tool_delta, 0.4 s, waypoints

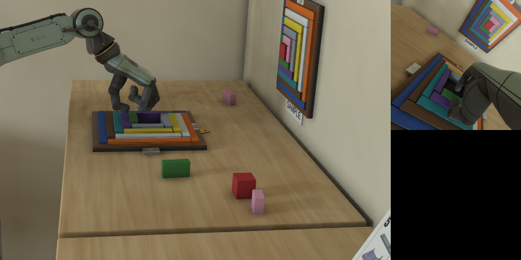R -132 500 1543, -2 100 2, 99 2 12, 10, tips 22 34 129, 24 73 131, 8 54 75, -13 51 67. Base. Camera 542, 1 33 94, 100 -5 0

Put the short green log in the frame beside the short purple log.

R417525485499500548507t500496500i498508500m500498513r500497512 B500500500
